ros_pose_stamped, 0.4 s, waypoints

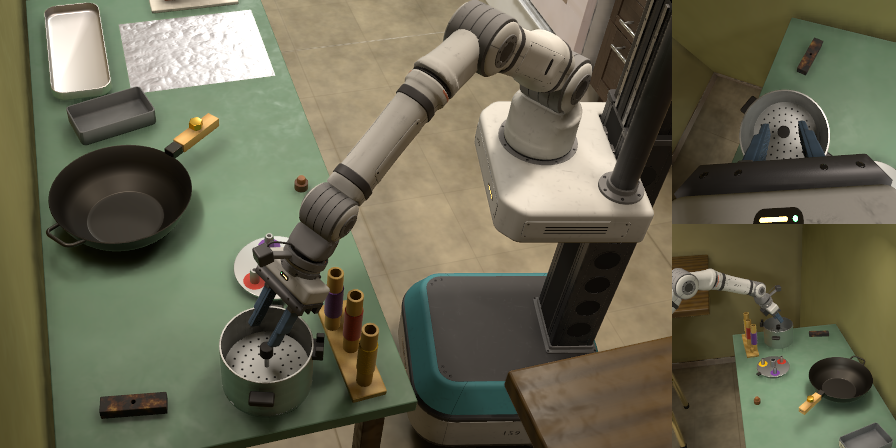R 620 544 136, 42 31 -85, 60 -80 0, 40. Camera 600 1373 1250, -6 -69 -72, -100 4 5
pose: {position: {x: 0.6203, y: 0.5439, z: 0.1356}, orientation: {x: -0.913, y: -0.305, z: -0.257, w: 0.085}}
gripper: {position: 0.0400}

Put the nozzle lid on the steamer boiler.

pose: {position: {x: 0.6363, y: 0.5012, z: 0.1527}, orientation: {x: -0.889, y: -0.314, z: -0.332, w: 0.033}}
gripper: {position: 0.0440}
